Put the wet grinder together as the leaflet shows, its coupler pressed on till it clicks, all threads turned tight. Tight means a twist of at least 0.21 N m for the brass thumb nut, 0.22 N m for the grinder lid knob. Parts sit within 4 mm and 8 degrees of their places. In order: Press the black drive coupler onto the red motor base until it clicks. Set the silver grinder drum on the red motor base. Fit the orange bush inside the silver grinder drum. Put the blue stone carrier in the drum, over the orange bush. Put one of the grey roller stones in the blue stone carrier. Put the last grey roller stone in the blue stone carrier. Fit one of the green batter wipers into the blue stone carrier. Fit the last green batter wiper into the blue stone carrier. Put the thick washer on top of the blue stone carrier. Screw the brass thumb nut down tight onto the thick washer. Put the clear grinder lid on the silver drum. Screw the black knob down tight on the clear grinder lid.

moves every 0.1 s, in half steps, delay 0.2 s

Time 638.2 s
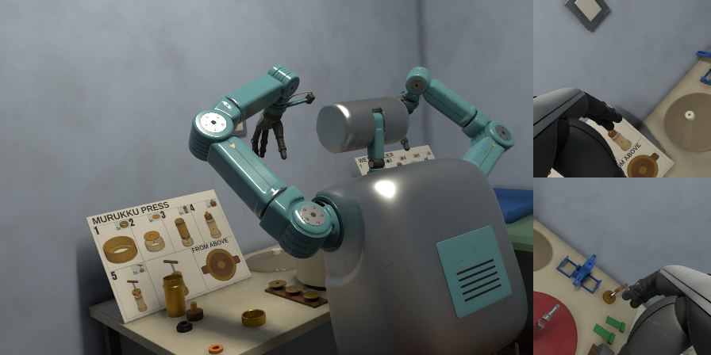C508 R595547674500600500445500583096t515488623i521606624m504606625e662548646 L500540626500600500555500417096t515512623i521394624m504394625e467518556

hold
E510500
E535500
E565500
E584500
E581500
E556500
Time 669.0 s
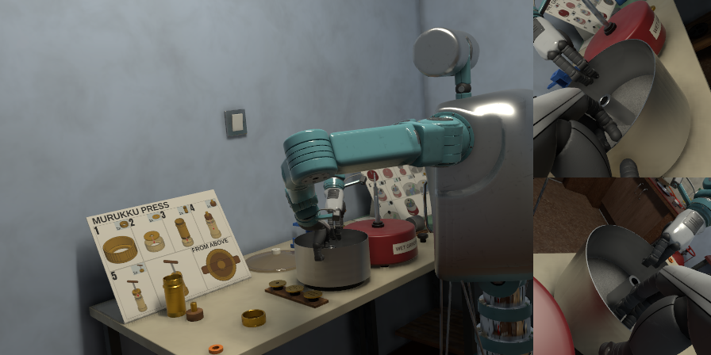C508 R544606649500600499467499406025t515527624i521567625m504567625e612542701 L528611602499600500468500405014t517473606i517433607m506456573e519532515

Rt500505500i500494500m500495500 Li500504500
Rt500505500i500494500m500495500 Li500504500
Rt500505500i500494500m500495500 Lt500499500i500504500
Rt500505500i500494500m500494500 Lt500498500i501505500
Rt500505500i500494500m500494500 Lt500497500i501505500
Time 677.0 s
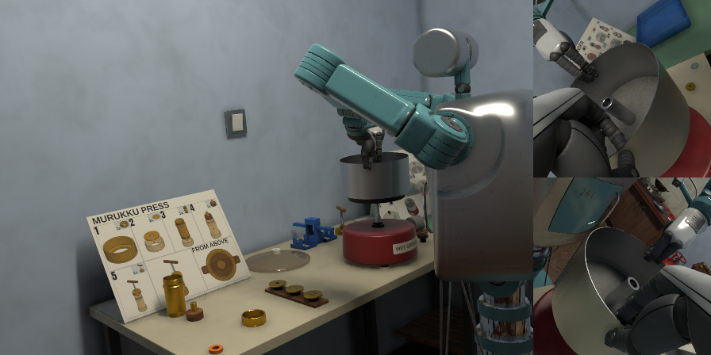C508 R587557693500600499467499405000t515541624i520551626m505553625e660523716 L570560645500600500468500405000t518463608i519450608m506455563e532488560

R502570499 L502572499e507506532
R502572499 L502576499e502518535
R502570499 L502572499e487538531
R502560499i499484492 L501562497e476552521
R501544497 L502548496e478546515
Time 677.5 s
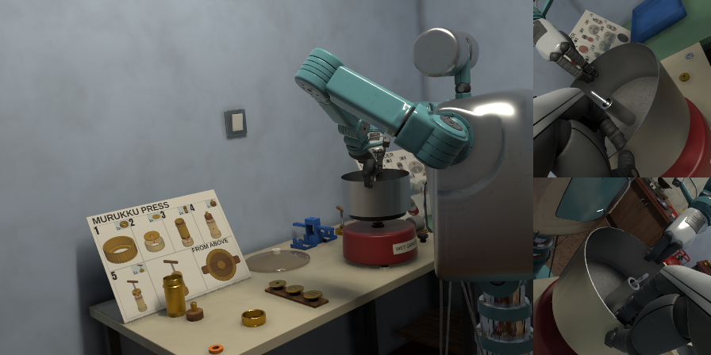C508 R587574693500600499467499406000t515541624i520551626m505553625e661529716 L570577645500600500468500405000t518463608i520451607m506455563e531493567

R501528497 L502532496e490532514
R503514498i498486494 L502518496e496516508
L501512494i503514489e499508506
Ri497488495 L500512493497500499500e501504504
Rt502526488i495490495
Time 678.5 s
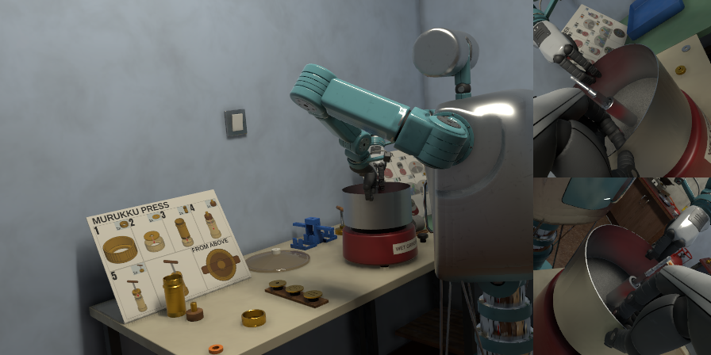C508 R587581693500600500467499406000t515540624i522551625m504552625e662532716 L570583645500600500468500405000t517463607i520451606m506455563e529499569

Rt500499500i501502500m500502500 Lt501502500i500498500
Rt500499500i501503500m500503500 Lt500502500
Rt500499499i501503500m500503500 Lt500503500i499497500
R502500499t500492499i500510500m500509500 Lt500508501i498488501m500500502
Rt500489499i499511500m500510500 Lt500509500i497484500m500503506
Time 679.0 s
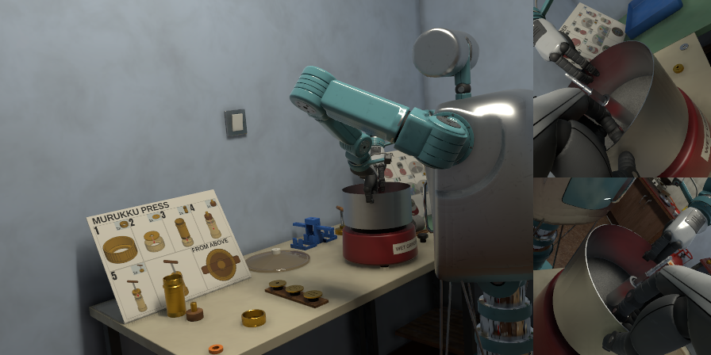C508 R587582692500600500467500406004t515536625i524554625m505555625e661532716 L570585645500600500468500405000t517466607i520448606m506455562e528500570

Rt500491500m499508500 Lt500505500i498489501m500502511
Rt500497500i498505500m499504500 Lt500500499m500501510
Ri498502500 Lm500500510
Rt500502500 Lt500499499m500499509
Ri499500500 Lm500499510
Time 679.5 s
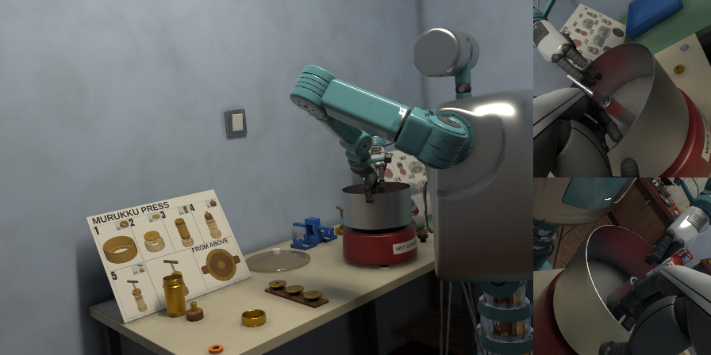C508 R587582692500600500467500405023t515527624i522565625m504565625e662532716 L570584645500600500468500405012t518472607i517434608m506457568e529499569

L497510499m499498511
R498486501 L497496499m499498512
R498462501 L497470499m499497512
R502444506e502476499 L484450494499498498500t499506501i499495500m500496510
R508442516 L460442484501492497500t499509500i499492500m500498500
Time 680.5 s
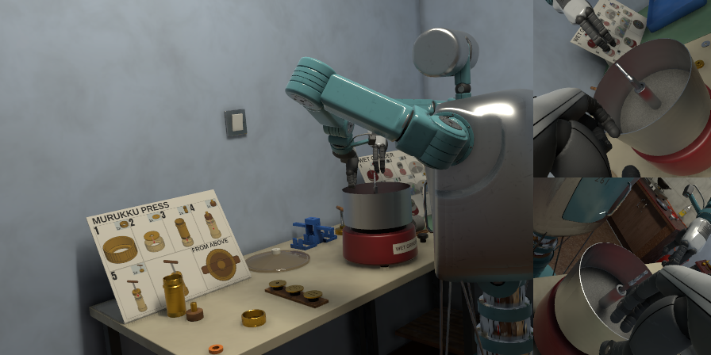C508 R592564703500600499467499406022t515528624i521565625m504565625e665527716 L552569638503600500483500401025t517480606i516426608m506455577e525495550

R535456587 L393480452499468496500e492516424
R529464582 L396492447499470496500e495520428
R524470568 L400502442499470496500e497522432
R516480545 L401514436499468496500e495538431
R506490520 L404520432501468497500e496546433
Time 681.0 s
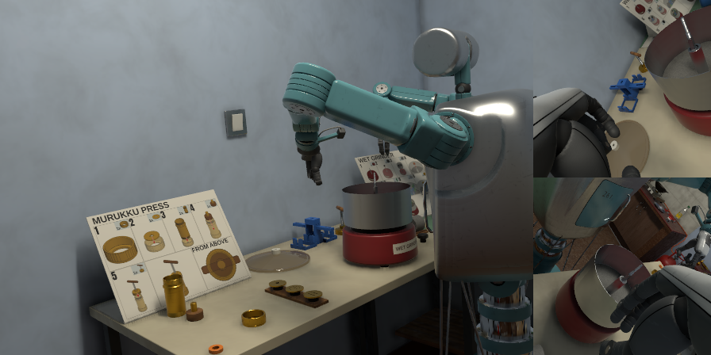C508 R601554724500600499467499406022t515528624i521565625m504565625e664524716 L525565625507600501511500401024t517480606i516426608m506457574e523500530

L409530429501470497500e497556432
L413534429501470497500e501558437
L416540426499470496500e507546442
L417542428501468497500e510542447
L421546426501468497500e511546452
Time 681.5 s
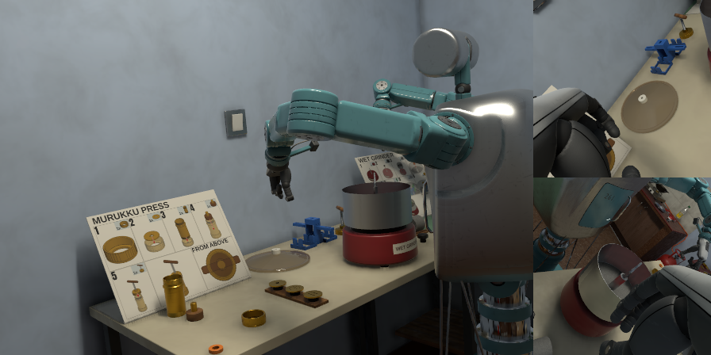C508 R602552726500600499467499405022t515528624i521565625m504565625e663523716 L502572607511599504538500407024t517480606i516426608m506457574e523514513

L422550425502470496500
L424552423502470496500
L427554424503470498500
L430554425503468498500
L430556422502468496500
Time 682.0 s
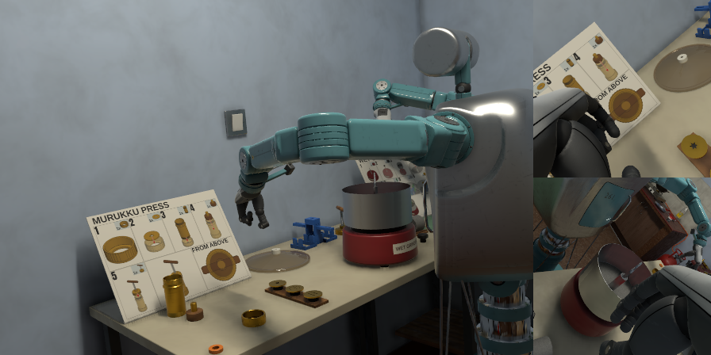C508 R602552726500600499467499405022t515528624i521565625m504565625e663523716 L482585587512599510561500421024t517480606i516426608m506457574e526524502

L432554421502470496500
L433554420503470498500
L437554417502470499500
L439554413502468499500
L444554410504468499500
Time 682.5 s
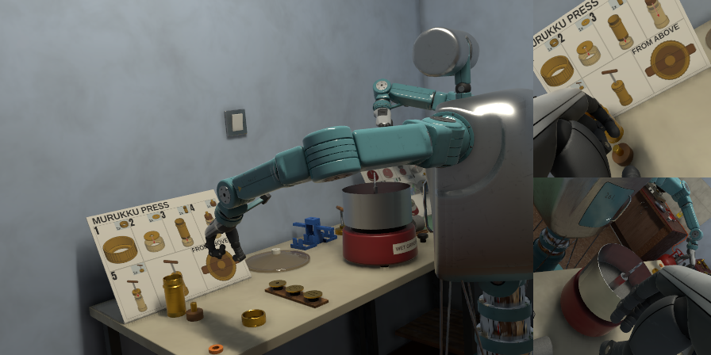C508 R602552726500600499467499405022t515528624i521565625m504565625e663523716 L464600567512598516581499441024t517480606i516426608m506457574e528531498

L450552406504468499500
L462548400504470499500
L477544398503470498500
L496538394502470499500
L516530395503470501500
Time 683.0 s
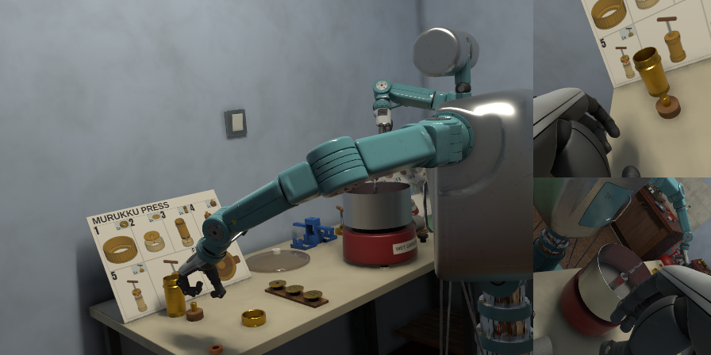C508 R602552726500600499467499405022t515528624i521565625m504565625e663523716 L453613542509597522594500465024t517480606i516426608m506457574e530536494

L528526406503474501500
L529524425504482499500
L520520450502490499500
L509510477
hold
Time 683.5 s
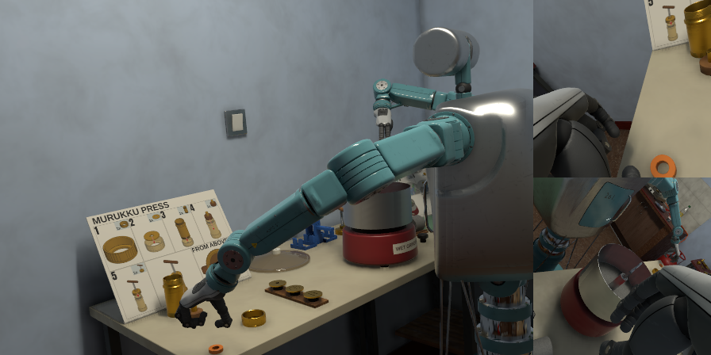C508 R602552726500600499467499405022t515528624i521565625m504565625e663523716 L458619521504596526599500484024t517480606i516426608m506457574e539537485

hold
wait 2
L498500501
R499500503 L498500504
hold
hold
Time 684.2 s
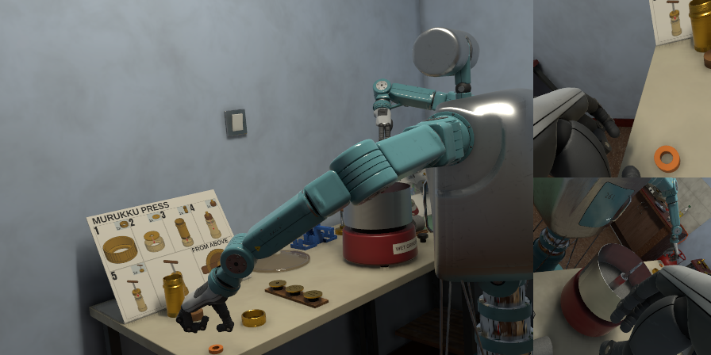C508 R602552726500600500467499405022t515528624i521565625m504565625e663523716 L458619520504597526599500485024t517480606i516426608m506457574e539537485

hold
L502518513
L504536527
L505544533
L506544530
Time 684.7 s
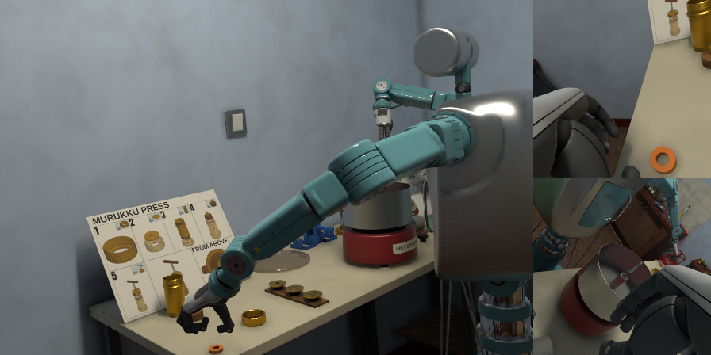C508 R602552727500600500467500405022t515528624i521565625m504565625e663523716 L458623523504597526599500484024t517480606i516426608m506457574e537538487

L504540524
L503536515t500498500i500503500
L502532511t500496500i500505500
L501528509
L501518504i501505500
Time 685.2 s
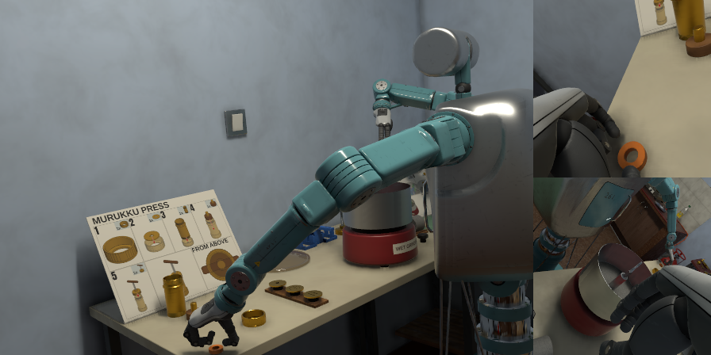C508 R602552727500600500467500405022t515528624i521565625m504565625e663523716 L460633529504597526599500485022t517479606i517428608m506457574e533541492

Lt501497500i501505500
L500504500i500505500
Lt500501500i500501500
Lt499499500i500502499m500500498
Lt499498499m500500497
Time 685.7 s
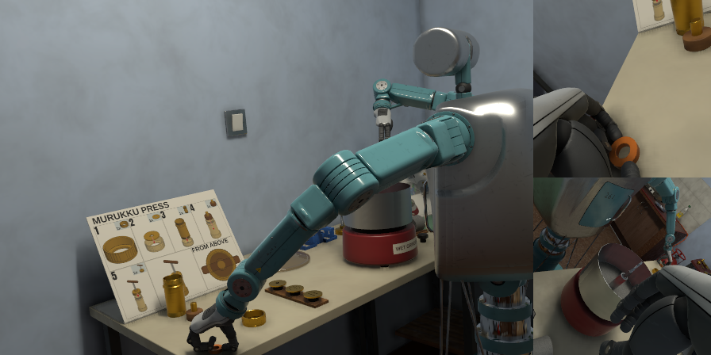C508 R602552727500600500467499405022t515528624i521565625m504565625e663523716 L459635529504597526599500485017t517477606i517434608m506457574e532542493

Lt500496499i501504499m500500497
Lm500500497
Lm500500497
Lm500500497
Lm500500497
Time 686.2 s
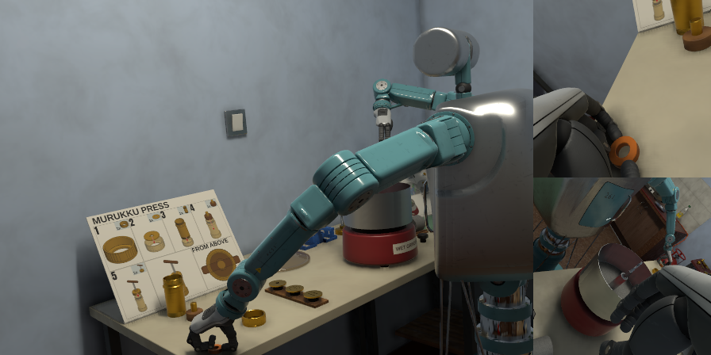C508 R602552727500600499467499405022t515528624i521565625m504565625e663523716 L459635529504597526599500485016t518475606i518433608m506457570e532542493

L501500502
L501496502t499498499m500500497
L504482507
L508462516t499499499m500499498e514480481
L518454534t499500500i500503499m500499500e518486476
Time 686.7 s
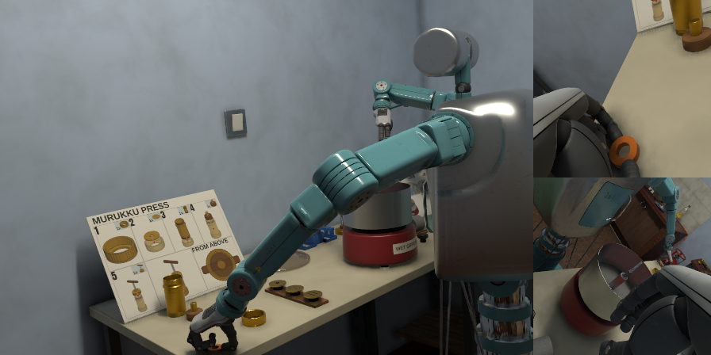C508 R601552727500600499467500405022t515528624i521565625m504565625e663523716 L460634530504597526599500484015t518475606i518433608m506456566e532541493

L526460553m500500502
L532466568
L538468581500504500500t499499499
L544466591500508500500
L549464597500512500500i501504499
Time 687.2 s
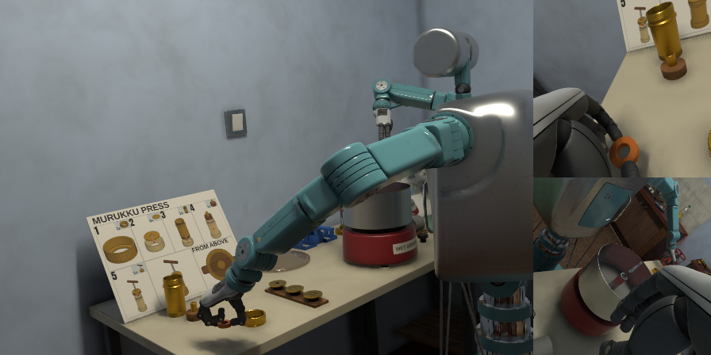C508 R602552727500600500467500405022t515528624i521565625m504565625e663523716 L467624544504597525599500484016t517475607i517433608m506456567e536538488

L552464598500512500500t500498499
L553466597500514500500i501504498
L557466594500514500500m500499499
L559466595502514499500t500498499m500499498
L559466595502514499500e474496532
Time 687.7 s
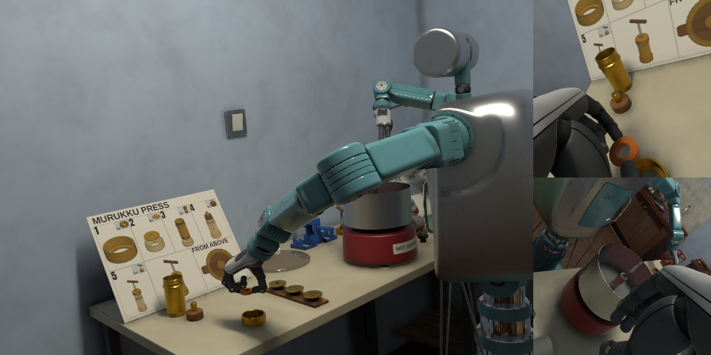C508 R602552727500600500467500405022t515528624i521565625m504565625e663523716 L480614569507597524596500473016t517475607i518433608m506456567e533538492

L561468594500514500500e470492537
L562468591500514500500e467492547
L563468590502514499500t499499499i500504499
L563466590502514499500
L567464588500514500500m500500501
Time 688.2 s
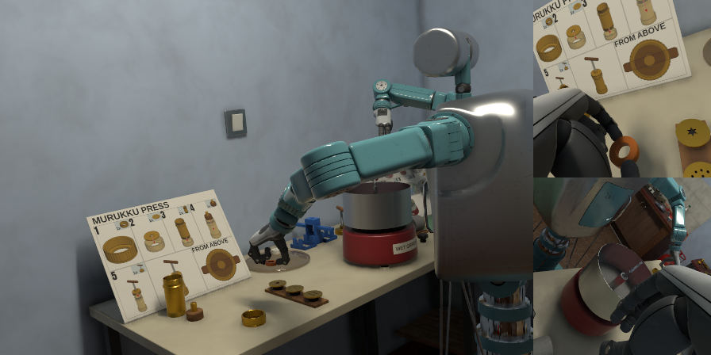C508 R602552727500600500467500405022t515528624i521565625m504565625e663523716 L496606593510597524592500461016t517475607i518433608m506455565e525537502

L568462587500514500500m500501501
L572462584500514500500t500499499e470486573
L572460582500514500500e473484578
L573458579500514500500t500498499i501505498e478480585
L576456577500514500500m500499499e481478583
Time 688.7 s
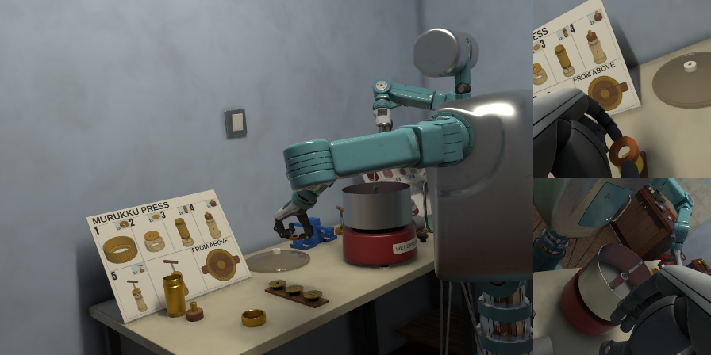C508 R602552727500600500467500405022t515528624i521565625m504565625e663523716 L515596615512597523587501450016t517475606i517433608m506456566e517535520

L578454575500514500500
R500500500 L578454573502514499500
L579454570501514497500m500500499
L579452570500514500500e506468595
L580452569500514500500e513464595
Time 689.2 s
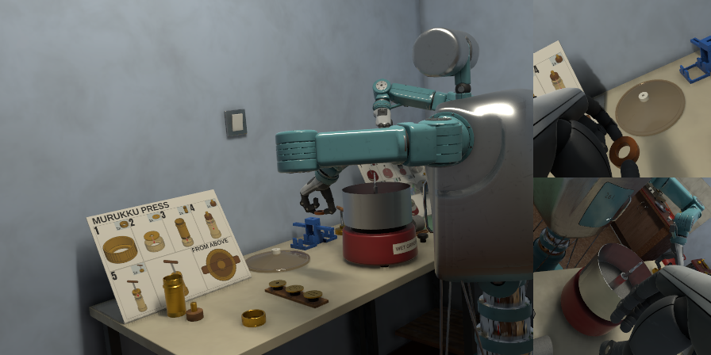C508 R602552727500600500467500405022t515528624i521565625m504565625e663523716 L535584634516597521580500440016t517475607i517433608m506455565e514530543

L582452568500514500500e519464589
L581450566500514500500
L581450566500514500500
L581454566502514499500
L580456564502514499500e542474580
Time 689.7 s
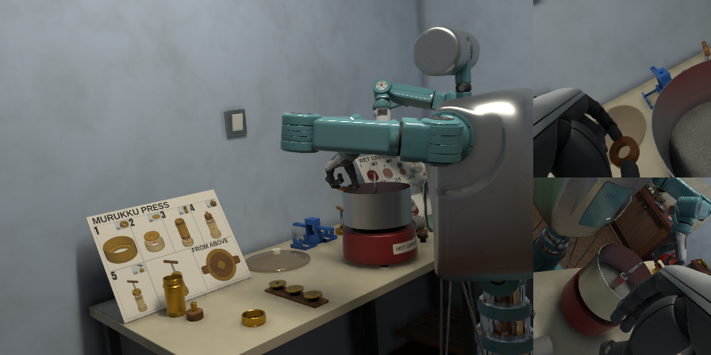C508 R602552726500600500467500405022t515528624i521565625m504565625e663522716 L556572651518597518572500430016t517475607i517433608m506455565e520521567

L571464556502510499500e542474568
L557472546500508500500
L533484528
Lt499499499i501504498
L503500501t499500499m500500501
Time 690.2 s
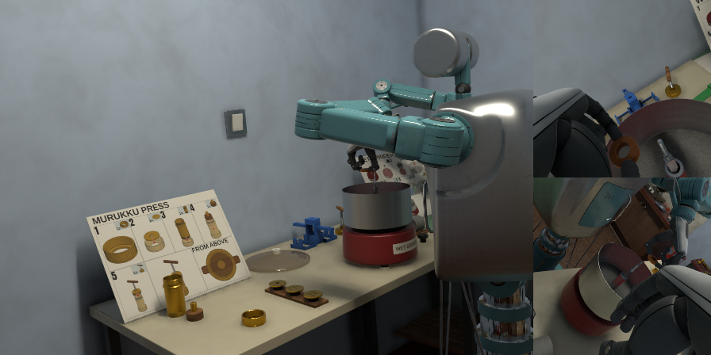C508 R602552727500600500467500405022t515528624i521565625m504565625e663523716 L572563664519597516566500425016t517475607i517433608m506455565e529516583

Li500503499m500500502
hold
Lm500501502
hold
L510502510498500497500
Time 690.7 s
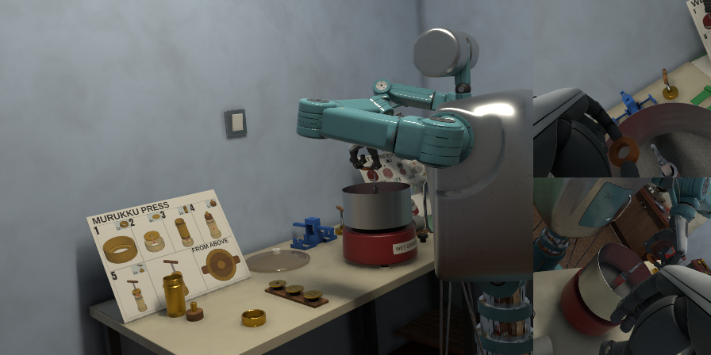C508 R602552727500600499467499405022t515528624i521565625m504565625e663523716 L573563664520597517566500425016t517476606i517433608m506456567e529516583

L525506522496500493500
L528518524493500493500
L522534519494500494500
L512550511
L505560504
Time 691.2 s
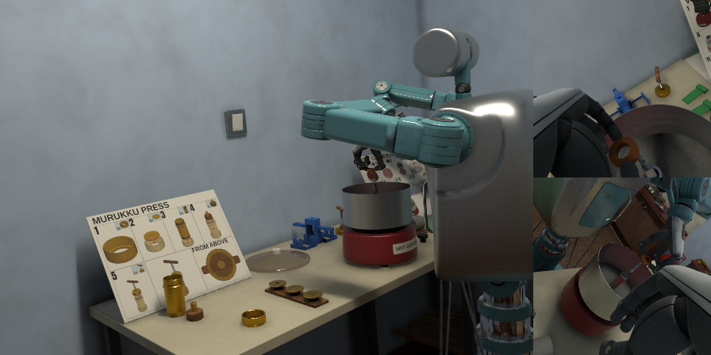C508 R602552727500600500467500405022t515528624i521565625m504565625e663523716 L577567668524596513566494425016t517476606i517433608m506456567e533518589

L501554502e497526502
L500542500e499518503
L500534500503500498500e497518499
L499532498506500494500
L499530498506498491500
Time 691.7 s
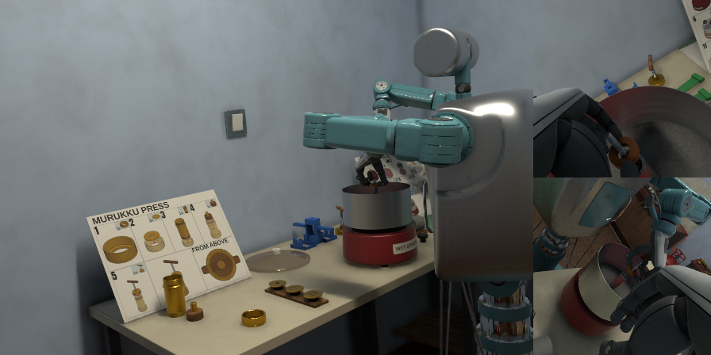C508 R602552727500600500467500405022t515528624i521565625m504565625e663523716 L578579669525596513565494425016t517476606i517433608m506456567e533525590

L499530498507498493500
L500522500506500494500
hold
hold
hold
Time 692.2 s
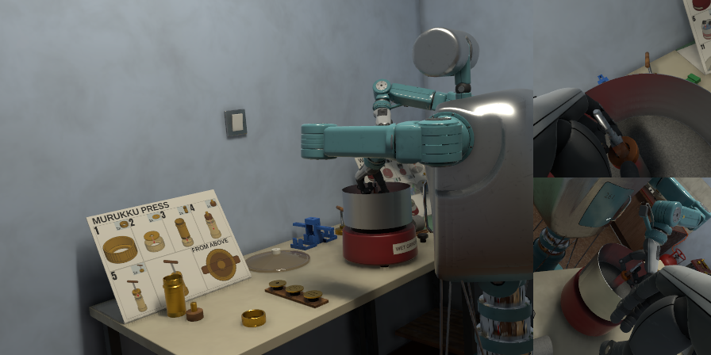C508 R602552727500600500467500405022t515528624i521565625m504565625e663523716 L578585669530594518565493425016t517476606i517434608m506456567e530531588

Rt500497501i500504501m500502500
Rt499486502i501516503m500510502
Rt500472502i502528502m501525503
Rt500465499i502530499m502534501
Rt501472497i502525496m502531498
hold
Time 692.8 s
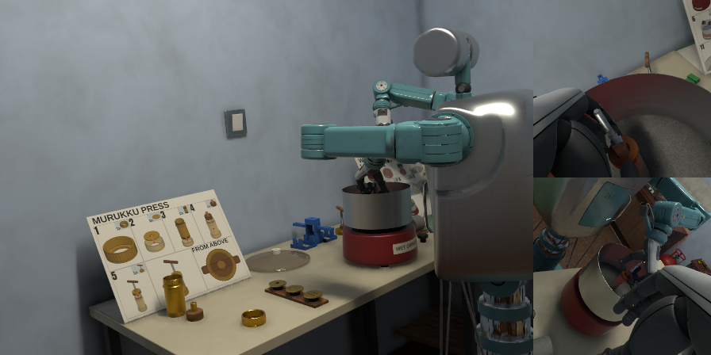C508 R602552727500600500467499405071t515503627i523591628m505587628e663523716 L578585669530594518565493425016t517476606i517434608m506456567e530531588

hold
hold
R482508502500506500500t500505501i500499501m500499500
R463514503500514500500t500511501i500493501m500493500 Li500501500
R453518505500524500500t499516501i500488501m500488500 Lt500501500i500499500
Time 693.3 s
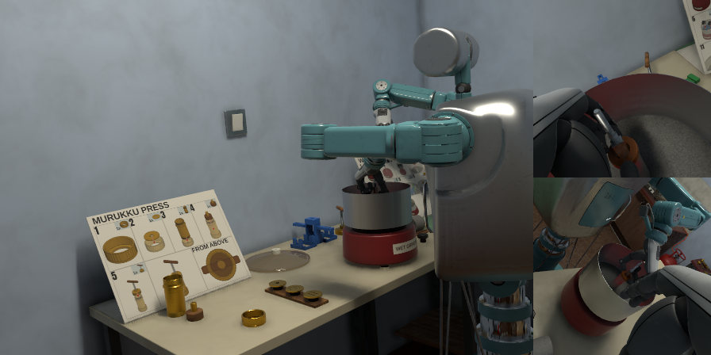C508 R600553727500600499466499406096t516489623i524605625m506606625e662523716 L578585669530594518565493425016t517476606i517434608m506456567e530531588

R454518507500534500500t499513500i500487500m500488500 L500496500
R456518506500538500500t500512500i500489500m500488500 L495476496t500502500i500498500
R455518504500540500500t500505500i500490500m500488500 L488456489t500503500i500498500
R455520504501540502500t500504500i500495500m500495500 L471450471499500503500t499505500i499495500
R455520504501538502500t500502500i500496500m500495500 L454454454t499503500i499494500m500500503e469464446
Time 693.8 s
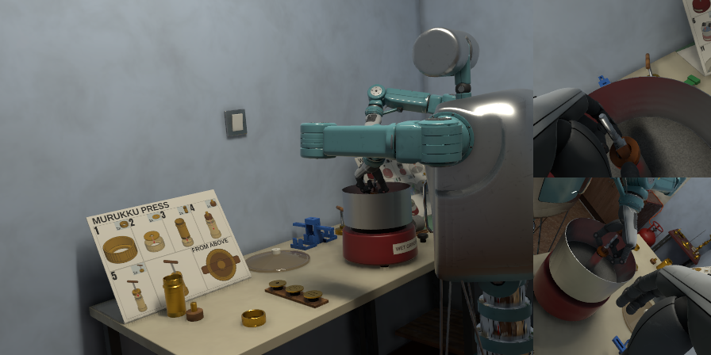C508 R589558728500600499441500420065t515508624i524587626m506588625e659524716 L577581668530594518565493425019t517478606i517431608m506456567e529528586

R456520503500538500500t500508500 L441456441499500503500m500500505e461464428
R456520503500540500500t500501500e500498500 L431456433501500504500m500500505e458472413
R456522503501540502500t500506500i500496500m500497500 L427458431m500500504e463476407
R456520503501538502500t500497500i500499500m500499500 L426460430498500504500
R456522503500538500500 L427464428498500504500
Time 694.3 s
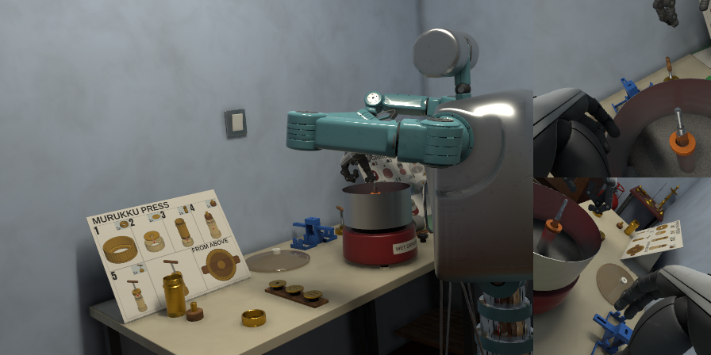C508 R577563729500600500416500445055t515513624i524583626m506583625e658525716 L562569653527595518566496425025t516481606i516425608m506457573e520521567

R456524503500538500500i500502500m500501500 L425468428499500506500
R456522503501540502500 L423470426
R458524502501540502500 L425472425498500504500e495494392
R458524502500538500500 L427472424498500504500e503498397
R458526502500538500500 L428472423499500506500e509502395
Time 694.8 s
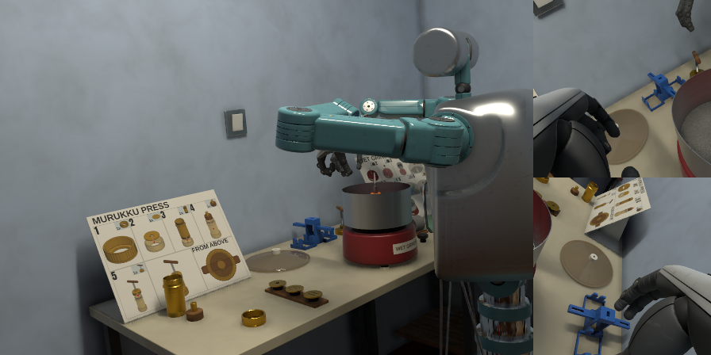C508 R566569730500600500403500477058t515510624i524583626m506583625e656525716 L542561634523596518566498425025t516481606i516425608m506457574e516519540

R458526502500540500500 L433474420e516502399
R460526501501540502500 L441472419499500503500e521504406
R460526501501538502500 L451476432499500503500
R460530501500538500500 L461482446
R460530501500540500500 L478490471498500501500
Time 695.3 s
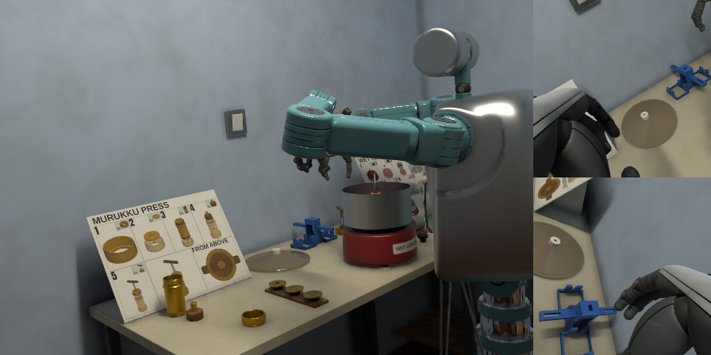C508 R555576730500600500401500512058t515510624i524583626m506583625e649524716 L526554614520596518566500425025t516481606i516425608m506457574e520520515

R461532500500540500500
R462532501501540502500e454490490 L500500500
R462532501501540502500e451492488
R461530500500540500500e449504486
R463534499500540500500e446510484
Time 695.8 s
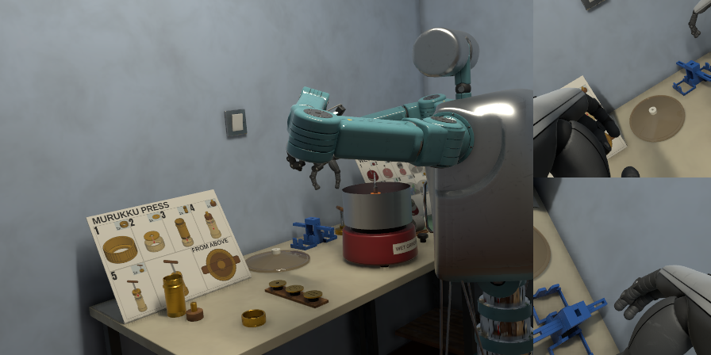C508 R545584731500600500411500545058t515510624i524583626m506583625e638523713 L523552610520597517566500425025t516481606i516425608m506457574e521521512

R464534500501540502500e446508481
R467532501501536502500
R467534498500528500500
R472532497500518500500
R483520500
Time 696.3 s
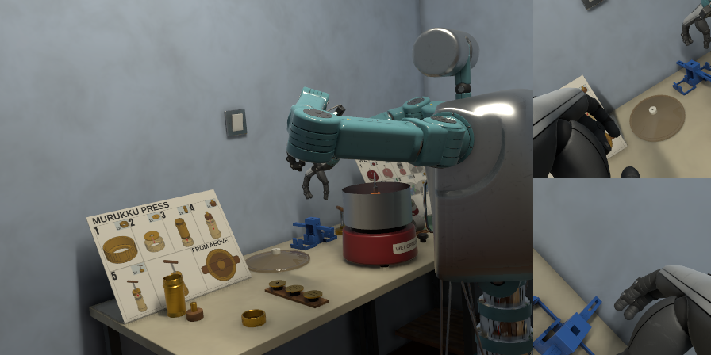C508 R535592730500600500430500571058t515510624i524583626m506583625e624526708 L523552610520597517566500425025t516481606i516425608m506457574e521521512

R496508501500502500500
hold
hold
hold
R495520496
R490540492
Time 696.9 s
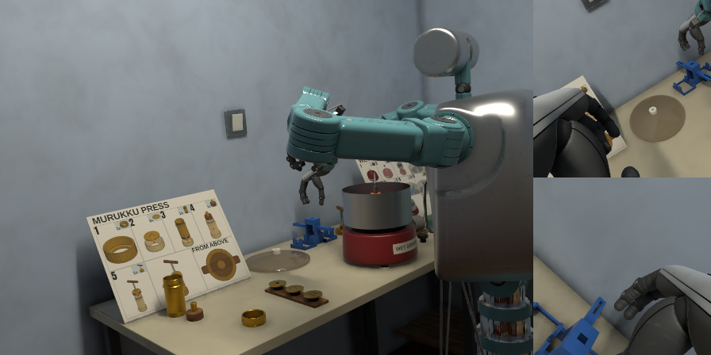C508 R533595730500600500432500574058t515510624i524583626m506583625e621528707 L523552610520597517566500425025t516481606i516425608m506457574e521521512

R488552489
R489548491
R494542494
R496536498t500503500i500497500m500497500
R497532499t500505500i500495500m500495500
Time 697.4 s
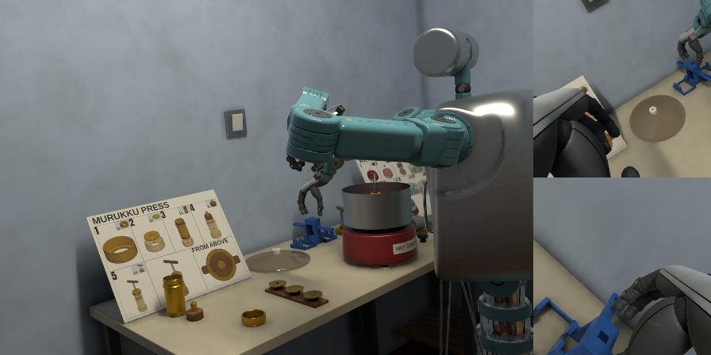C508 R531606728500600500432500574058t515510624i524583626m506583625e617534705 L523552610520597517566500425025t516481606i516425608m506457574e521521512

R500530500t500505500m500495500e491510494
R501518502t500505500i500495500m500495500
Rt500504500i500495500m500495500
Rt500504500i500495500m500495500
Rt500504500i500494500m500495500
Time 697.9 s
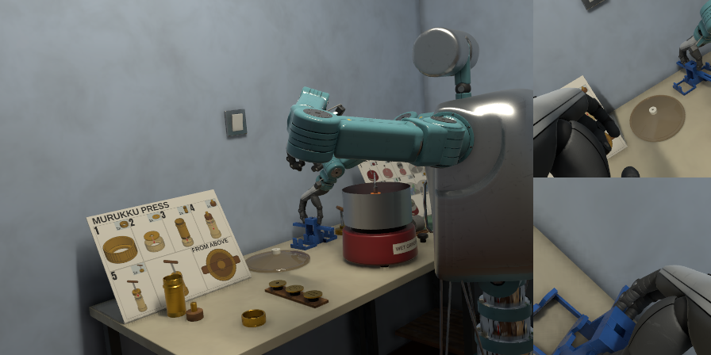C508 R531612728500600500432500574045t515516625i524577626m506576625e616537704 L523552610520597517566500425025t516481606i516425608m506457574e521521512

Rt500500499i500494500m500499500
Rt500504499i500498499m500498499
R500502500t501512498i499496499m500495498
Rt502521496i499493498m500491497
Rt502521496i499492498
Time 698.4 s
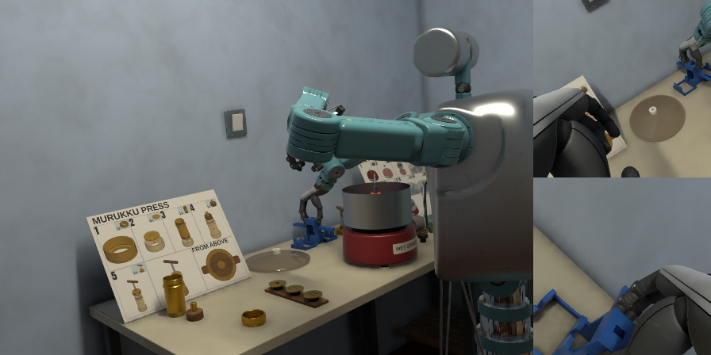C508 R531612728500600500432500574041t515517624i524573625m506573625e616537704 L523552610520597517566500425025t516481606i516425608m506457574e521521512

Ri499490498m500490497
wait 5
R501484497
R502460496
R504432488
R511414473502498499500
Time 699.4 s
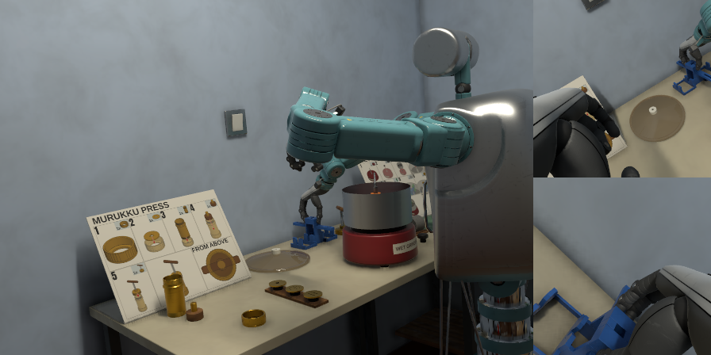C508 R531609728500600500432500574039t516519624i524573625m506573625e616535704 L523552610520597517566500425025t516481606i516425608m506457574e521521512

R516404460502494499500e529440514
R520400455500492500500e532436512
R522400451499492498500e532438508
R523400448499492498500e529444504
R523402445499492498500e528450503
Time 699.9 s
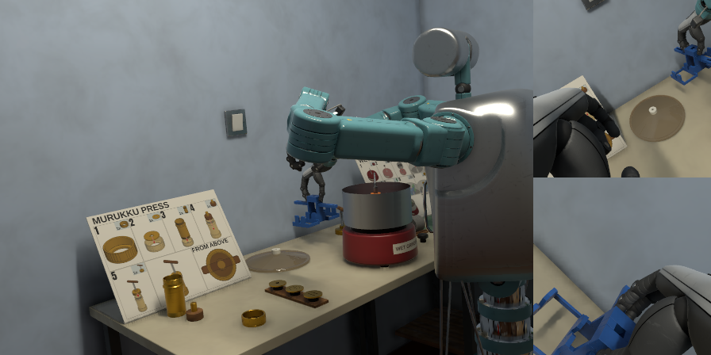C508 R535585718500600501429499570039t516519624i524573625m506573625e624521708 L523552610520597517566500425025t516481606i516425608m506457574e521521512

R526406442500494500500e528450498
R529410437500494500500e528448495
R533418432499492498500
R537422427499492498500
R541430421499492498500 L500500500
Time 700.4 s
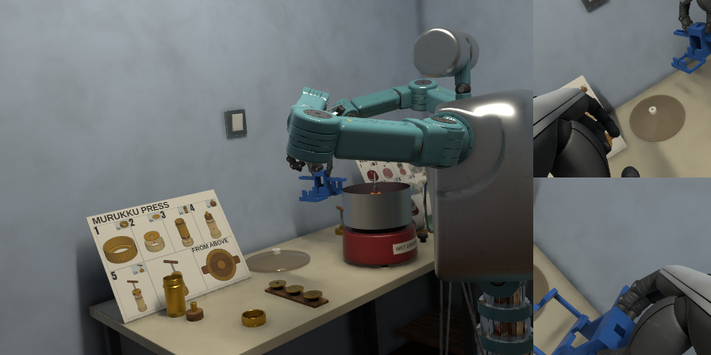C508 R542562703500600501424499566039t516519624i524573625m506573625e631508707 L523552610520597517566500425025t516481606i516425608m506457574e521521512

R543436418499492498500
R545442414499492498500e515462487
R547448413500494500500e513460484
R550452410500494500500e513456479
R550458410499492498500e510460479
